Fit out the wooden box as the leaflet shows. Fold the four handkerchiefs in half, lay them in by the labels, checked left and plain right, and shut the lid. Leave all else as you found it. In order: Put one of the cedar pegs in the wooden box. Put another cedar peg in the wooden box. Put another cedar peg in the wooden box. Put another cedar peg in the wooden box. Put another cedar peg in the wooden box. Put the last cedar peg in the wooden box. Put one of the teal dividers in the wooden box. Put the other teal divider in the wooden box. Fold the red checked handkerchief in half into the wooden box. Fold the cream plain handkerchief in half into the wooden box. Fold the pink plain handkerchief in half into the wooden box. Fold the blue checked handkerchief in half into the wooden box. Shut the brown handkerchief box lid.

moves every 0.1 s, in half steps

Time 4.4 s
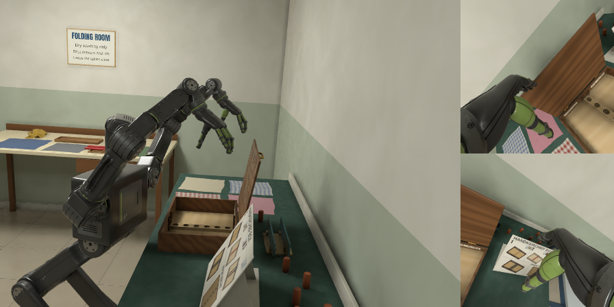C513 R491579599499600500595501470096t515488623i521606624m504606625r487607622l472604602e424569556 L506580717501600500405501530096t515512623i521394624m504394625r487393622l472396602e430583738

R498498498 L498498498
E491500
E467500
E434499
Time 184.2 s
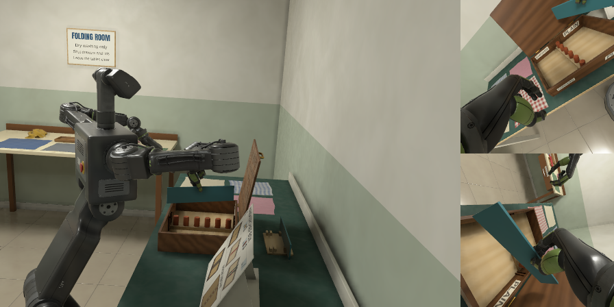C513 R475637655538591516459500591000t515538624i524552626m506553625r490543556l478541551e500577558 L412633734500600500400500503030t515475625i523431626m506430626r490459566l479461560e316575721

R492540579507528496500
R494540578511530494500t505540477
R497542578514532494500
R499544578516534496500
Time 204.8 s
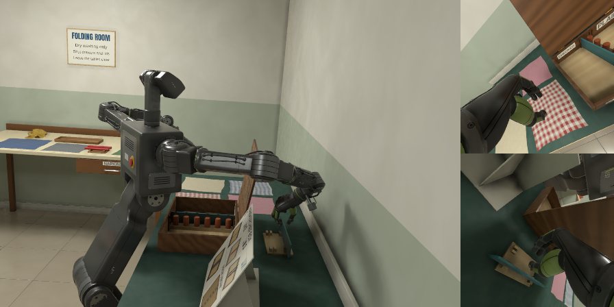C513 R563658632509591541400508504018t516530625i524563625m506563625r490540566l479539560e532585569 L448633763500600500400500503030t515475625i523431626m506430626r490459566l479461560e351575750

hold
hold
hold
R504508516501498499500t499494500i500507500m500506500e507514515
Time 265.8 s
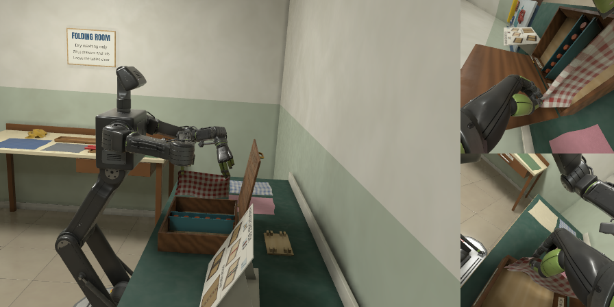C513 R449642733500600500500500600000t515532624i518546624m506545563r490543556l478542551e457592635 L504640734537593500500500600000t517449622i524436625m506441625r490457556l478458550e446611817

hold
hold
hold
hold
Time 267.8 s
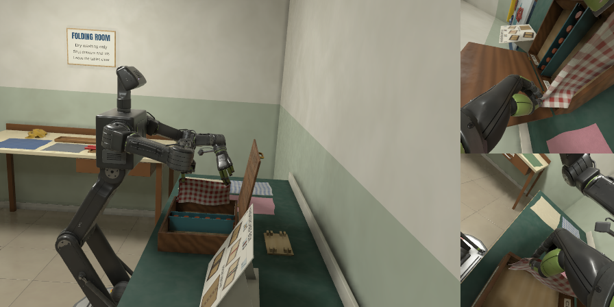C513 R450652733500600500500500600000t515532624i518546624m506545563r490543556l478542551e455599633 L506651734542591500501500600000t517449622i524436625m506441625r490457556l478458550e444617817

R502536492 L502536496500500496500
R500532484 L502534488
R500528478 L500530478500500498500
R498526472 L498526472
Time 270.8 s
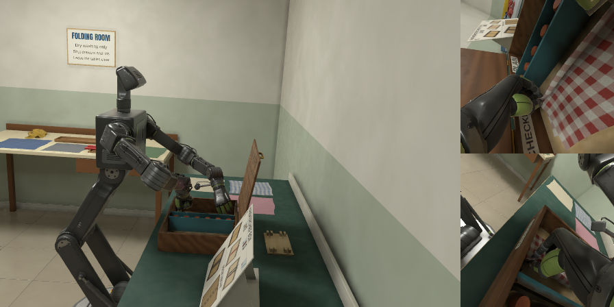C513 R450686703500600500500500600000t515532624i518546624m506545563r490543556l478542551e437611611 L506685704544590500501500600000t517449622i524436625m506441625r490457556l478458550e446634791

hold
hold
R498486510 L498486512
R498472520 L498472522
R498460532 L500460532
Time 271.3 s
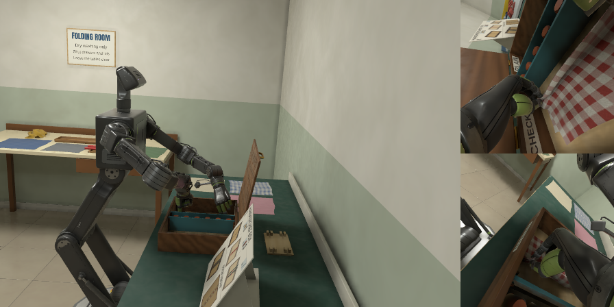C513 R450684705500600500500500600000t515532624i518546624m506545563r490543556l478542551e438610611 L506683707544590500501500600000t517449622i524436625m506441625r490457556l478458550e446633793

R498454538 L500456538
R500450540 L500452540m500506498e504472538
R498450540 L500450540
R498452542 L500452542
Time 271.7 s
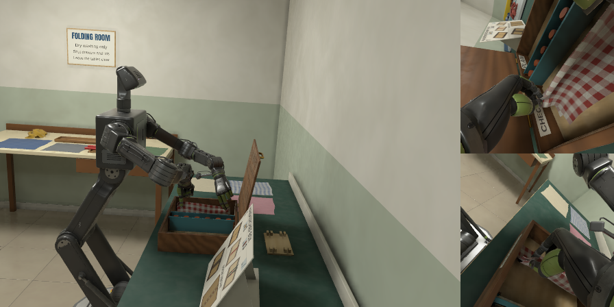C513 R451674713500600500500500600000t515532624i518546624m506545563r490543556l478542551e443608616 L506673715544590500501500600000t517449622i524436625m506441625r490457556l478458550e446628801

R498456542 L500454542
R498456544e530480534 L500456544m500506497
R498458546 L500458544
R498458546 L498458546
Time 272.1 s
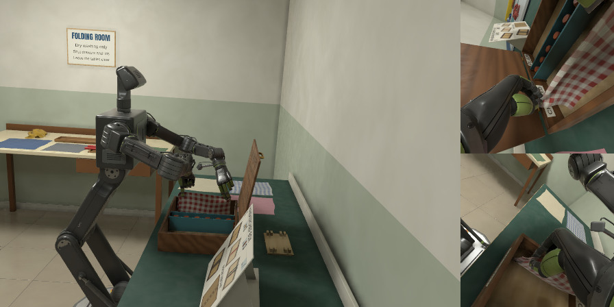C513 R451665723500600500500500600000t515532624i518546624m506545563r490543556l478542551e449604624 L507664724544590500501500600000t517449622i524436625m506441625r490457556l478458550e445623809

R498460546 L498460546
R498468548 L500468548
R500480550 L500480550
R498490542 L500490542
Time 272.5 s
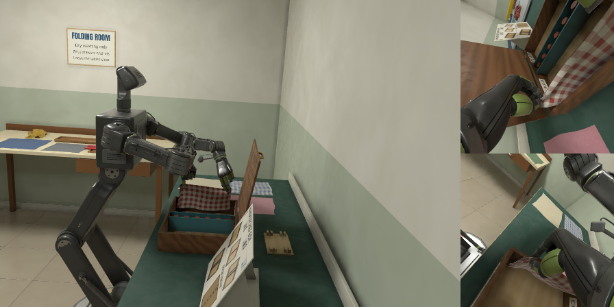C513 R451658733500600500500500600000t515532624i518546624m506545563r490543556l478542551e455602634 L507657735544590500501500600000t517449622i524436625m506441625r490457556l478458550e442620817

R498496530 L498496530
R498500514 L498500514
hold
R498498498
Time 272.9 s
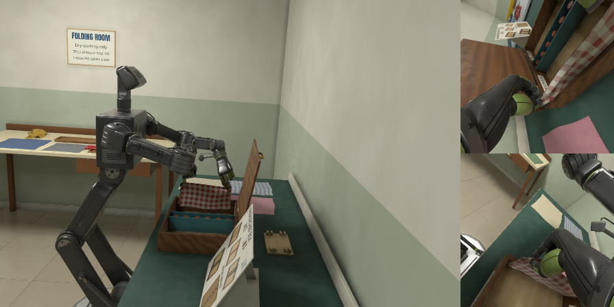C513 R451658737500600500500500600000t515532624i518546624m506545563r490543556l478542551e456603638 L507657739544590500501500600000t517449622i524436625m506441625r490457556l478458550e441619820

hold
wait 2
R498498498
R498498496 L498498496
hold
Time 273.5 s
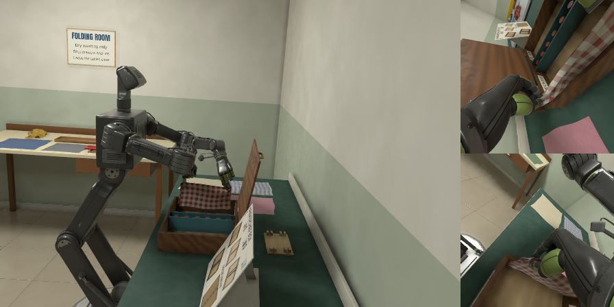C513 R451658737500600500500500600000t515532624i518546624m506545563r490543556l478542551e456603638 L507657739544590500501500600000t517449622i524436625m506441625r490457556l478458550e441619820

hold
hold
R498506492 L498504494
R498514486 L498512486
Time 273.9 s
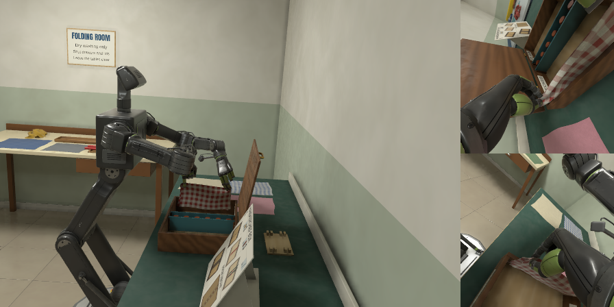C513 R451659736500600500500500600000t515532624i518546624m506545563r490543556l478542551e456603637 L507658738544590500501500600000t517449622i524436625m506441625r490457556l478458550e441619819

R498522480 L496520478
R498526474 L498524472
R498528472 L498526472
R498526472 L498526472
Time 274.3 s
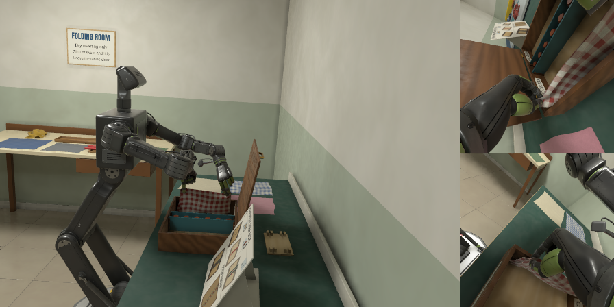C513 R451665731500600500500500600000t515532624i518546624m506545563r490543556l478542551e454606633 L507664732544590500501500600000t517449622i524436625m506441625r490457556l478458550e442622815

R496526472e488504478 L496526474
R496526472 L496524472
R498524474 L498524472
R498526474 L498524472
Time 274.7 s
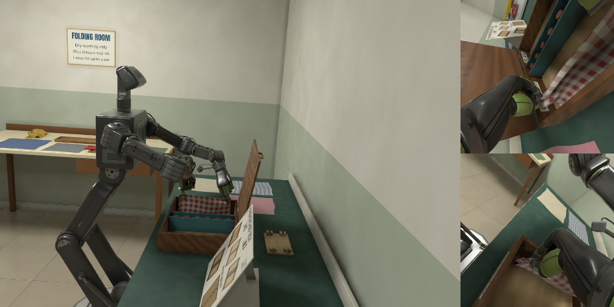C513 R451671725500600500500500600000t515532624i518546624m506545563r490543556l478542551e451608627 L507670726544590500501500600000t517449622i524436625m506441625r490457556l478458550e443626811

R498526472 L498526474
R498526472 L496526474
R498526472 L496524474
R498526474 L498524474
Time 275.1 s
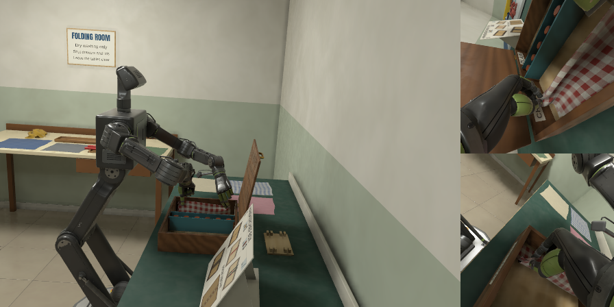C513 R451677719500600500500500600000t515532624i518546624m506545563r490543556l478542551e447610623 L507676721544590500501500600000t517449622i524436625m506441625r490457556l478458550e444629806

R498526474 L498524474
R498526474 L498524472
R498524472 L498524472
R496522472 L496522472
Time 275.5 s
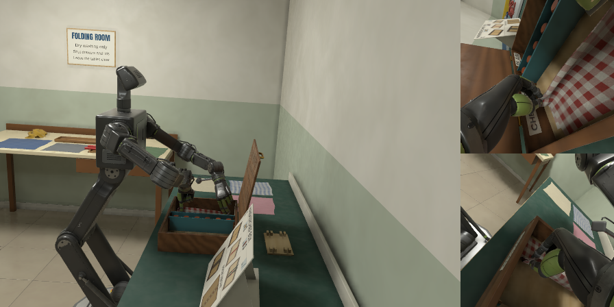C513 R451683713500600500500500600000t515532624i518546624m506545563r490543556l478542551e443611618 L507682715544590500501500600000t517449622i524436625m506441625r490457556l478458550e445632800

R498518470 L496518470
R498514468 L498514468
R498512466 L498510466
R496508466 L496508466
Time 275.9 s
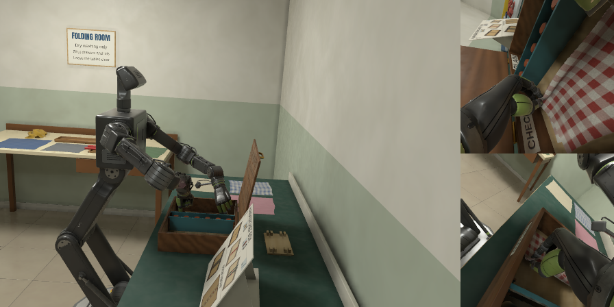C513 R451686706500600500500500600000t515532624i518546624m506545563r490543556l478542551e439611614 L507685707544590500501500600000t517449622i524436625m506441625r490457556l478458550e445634794

R496506472 L496506472
R498504482 L498502482
R498502492 L498500492
hold
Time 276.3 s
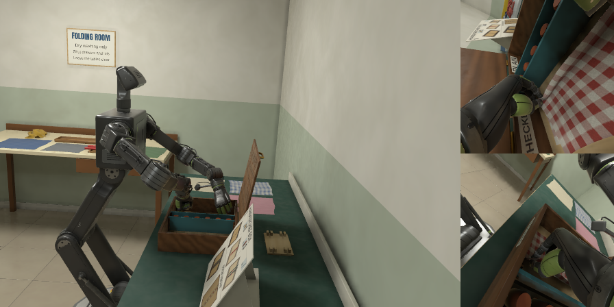C513 R451687702500600500500500600000t515532624i518546624m506545563r490543556l478542551e437610610 L506686704544590500501500600000t517449622i524436625m506441625r490457556l478458550e446635790

hold
hold
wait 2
R498498504 L498496504
hold
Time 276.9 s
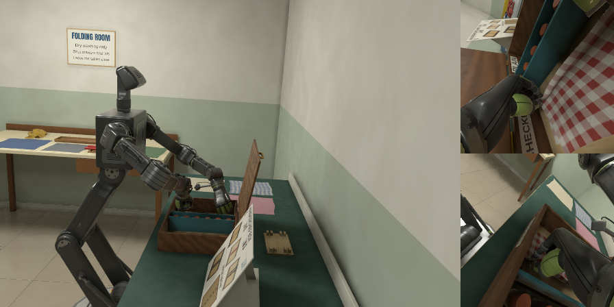C513 R451687703500600500500500600000t515532624i518546624m506545563r490543556l478542551e437610611 L506686704544590500501500600000t517449622i524436625m506441625r490457556l478458550e446635790

hold
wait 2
R498498502t501515496i501490495m500500502r500500501l500499501 Lt499497498i499504499m500504498r500500501l500501501
R498498504t500506499i499504500m500499506r500497503l501499504 L498498502t498509501i499502499m500499499r500501504l501501503
Rt500498500i498516501m500499509r500498506l500499505 Lt498520502i500500501m500495500r500502509l501503506
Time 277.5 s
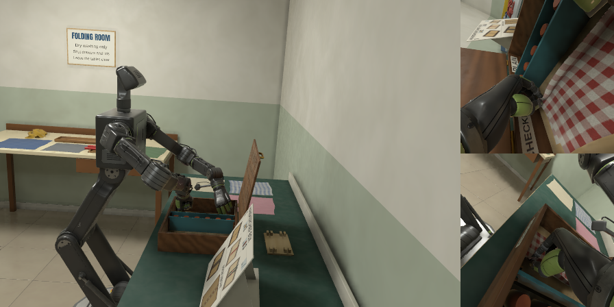C513 R451687703500600500500500600000t515534624i517548624m506544565r490542557l478541552e437611611 L506686704544590500501500600000t517450622i523437625m506441625r490458557l478459552e446635790

Rt500495500i498517501m500501507r500499508l501498507 Lt498521502i500499501m500494501l500502505
Ri498515501m500500502r500500507 Lt499515501l500501503
Ri499506501m500500502 L498498502t500506500r500500502l500500502
Rm500499503l500500501
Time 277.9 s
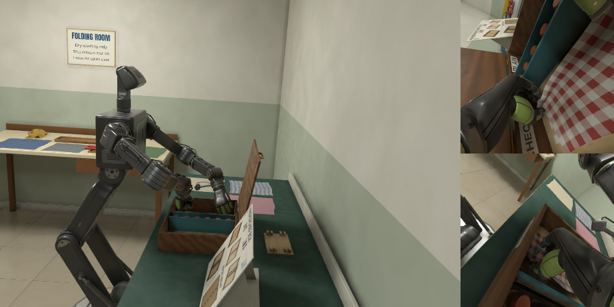C513 R451687703500600500500500600010t515529624i515565625m506544572r490540566l479539559e437611611 L506686704544590500501500600020t515471624i523436626m506436626r490459565l478461557e446635790

Rm500500502 Ll500500502
Rm500500501
L498498504l501500502
R498496504 L498496504
